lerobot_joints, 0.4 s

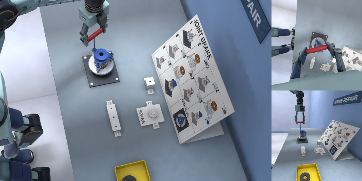R joints -31 21 -6 97 2 62 85, 465 211 1039, 0 0 -100, 87 50 0, 78. Torso joints 353. Base. Camera 278 -641 2384, 19 39 -90, 96 -25 9
{"j1.pos": -31.0, "j2.pos": 20.7, "j3.pos": -6.2, "j4.pos": 97.4, "j5.pos": 2.1, "j6.pos": 61.9, "j7.pos": 84.5, "grip.pos": 57, "t1.pos": 353.5, "forward.pos": 0.0, "left.pos": 0.0, "turn_left.pos": 0.0}

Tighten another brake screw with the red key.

{"j1.pos": -37.8, "j2.pos": 20.9, "j3.pos": -15.1, "j4.pos": 97.9, "j5.pos": 6.2, "j6.pos": 61.7, "j7.pos": 132.2, "grip.pos": 49, "t1.pos": 353.5, "forward.pos": 0.1, "left.pos": 0.0, "turn_left.pos": 0.0}
